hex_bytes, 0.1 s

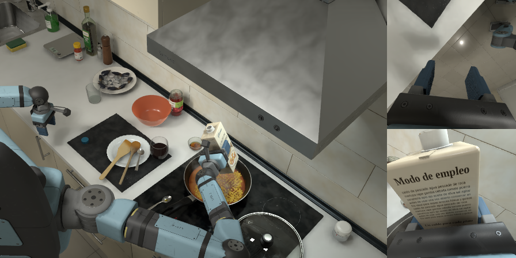R 159 1193 1110, 31 1 95, 83 -49 -27, 61. L -554 1274 1262, 0 100 0, -22 0 -98, 58. Camera 2329, 4 70 71, 100 -5 0

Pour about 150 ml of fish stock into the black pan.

8906F384087B82E8B775980080080080080080062A
